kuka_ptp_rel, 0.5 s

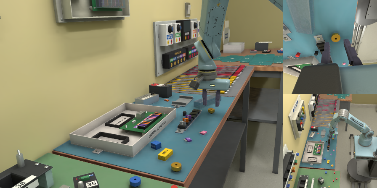R joints -20 44 -38 125 49 35 18, 467 -65 38, 0 0 -100, -100 0 0, 33. Torso joints 521. Base. Camera 230 855 342, 47 -84 -27, -88 -47 -6

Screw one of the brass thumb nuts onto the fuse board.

PTP_REL {A1 1.74, A2 1.20, A3 1.97, A4 0.15, A5 2.73, A6 -1.84, A7 -1.86}
